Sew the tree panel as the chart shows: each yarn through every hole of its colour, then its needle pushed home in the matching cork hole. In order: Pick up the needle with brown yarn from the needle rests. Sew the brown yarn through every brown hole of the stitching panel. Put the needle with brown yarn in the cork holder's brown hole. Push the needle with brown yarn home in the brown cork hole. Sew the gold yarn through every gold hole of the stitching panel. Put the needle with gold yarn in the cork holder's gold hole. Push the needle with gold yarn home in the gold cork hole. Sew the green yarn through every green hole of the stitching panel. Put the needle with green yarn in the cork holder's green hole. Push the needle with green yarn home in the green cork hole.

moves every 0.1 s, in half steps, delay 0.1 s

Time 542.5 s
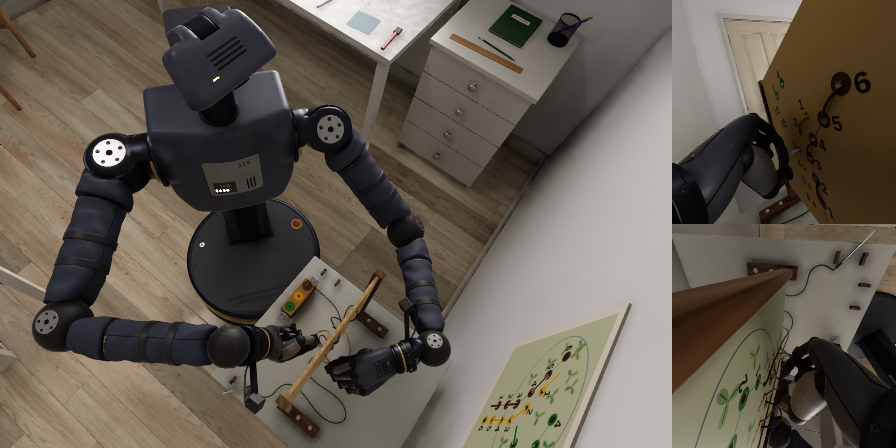C563 R508720290593522530479598493000t517535607i519554608m506544565r490543557l478541552e391694291 L513721277421561501554570546000t517462606i519448608m507456565r490458558l478459552e563729361

Rt500498500m500500506r500499504l501497503
Rm500500506r500499503l501499505
Rm500500505r500500502l500500504
Rm500500502r500500502
Rm500500502r500500502l500500502
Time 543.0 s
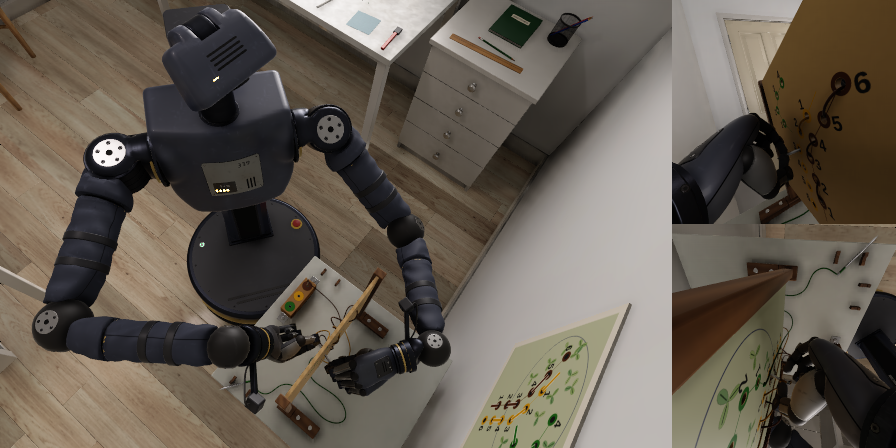C563 R508720290593522529479598493007t517531607i518564608m506543572r490541562l479539557e391694291 L513721277421561501554570546000t517462606i519448608m507456565r490458558l478459552e563729361

Rr500500502
Rr500500502 L502498498500498498500
Rr500500502l500500501 L510498493498492496500
L523500485492482494500
R496500500 L535500476490476495500e517498521
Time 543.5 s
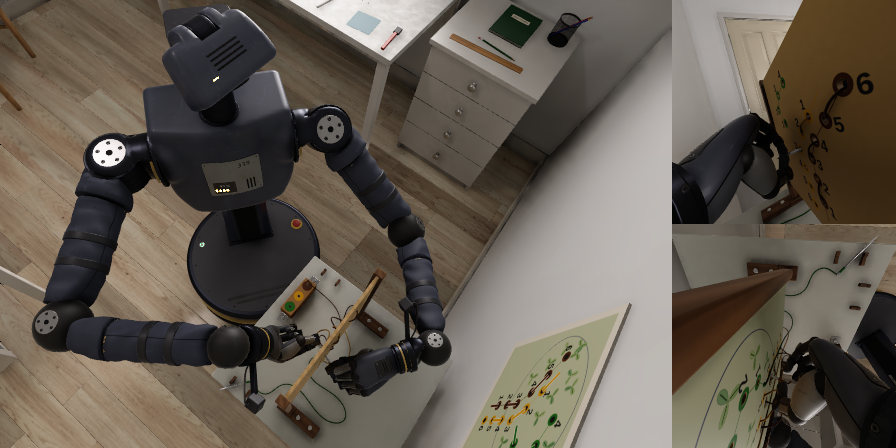C563 R508720290593522529479598493007t517531607i518564608m506543574r490541565l478539559e391694291 L514721276421562499554570547000t517462606i519448608m507456565r490458558l478459552e564729361

R486496497 L542498470492476494500
R480498493 L544500470496482496500
R480510493500500498500 L541506472496486496500
R488524497 L531514478496488498500
R496534498498502498500 L514532491
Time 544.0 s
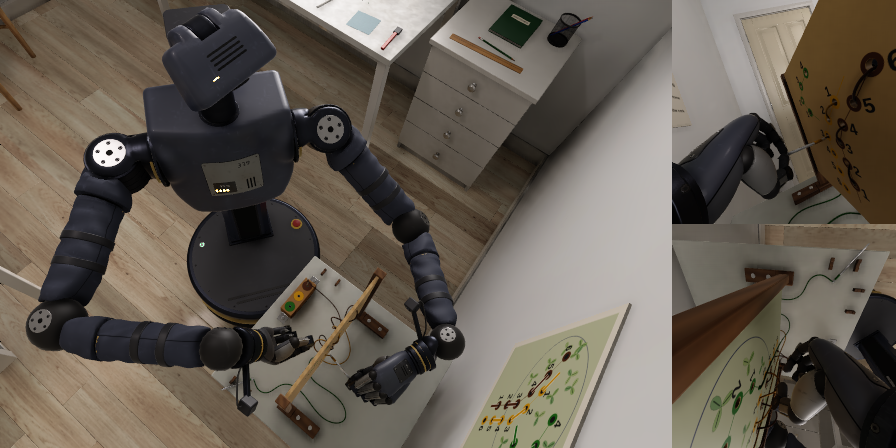C563 R505720289593522529480598493007t517531607i518564608m506543574r490541566l478539560e388695292 L525722268426565481548571552000t517462606i519448608m507456565r490458558l478459552e567727363

R506534502498502498500 L496542502502502500500
R518524505500502498500 L482530509502506500500
R524514509 L479512511502506502500
R518504507 L486502509
L496500504500502500500
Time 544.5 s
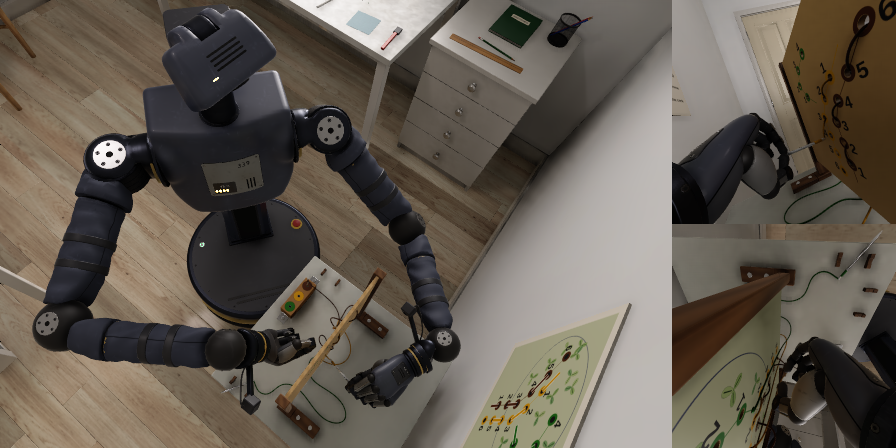C563 R507727289594520528481598493007t517531607i518564608m506543574r490541566l478539560e389699292 L524729269426564481548571552000t517462606i519448608m507456565r490458558l478459552e565731364

hold
hold
L500498500
hold
hold
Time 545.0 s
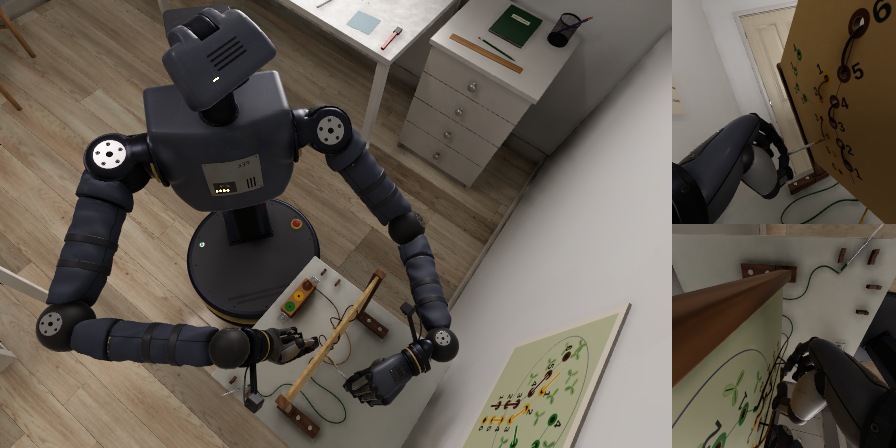C563 R508727290594520528481598493007t517531607i518564608m506543574r490541566l478539560e390699292 L524729269426564482548571552000t517462606i519448608m507456565r490458558l478459552e565731364

hold
hold
hold
hold
hold
